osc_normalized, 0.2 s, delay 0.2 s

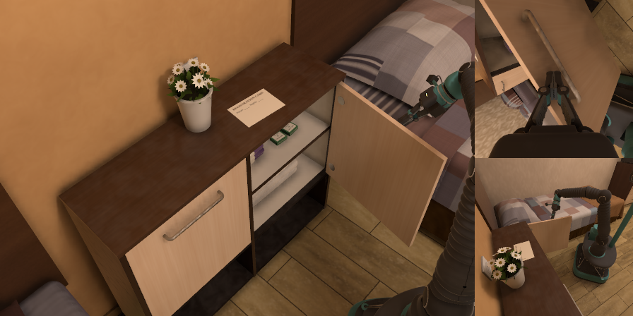R 95 -498 210, 64 -6 -76, -76 6 -64, 0. Camera 550 558 1263, 4 -66 -75, -100 1 -5

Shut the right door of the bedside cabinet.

[0.174, 0.097, -0.004, -0.001, 0.000, -0.102, 1.00]
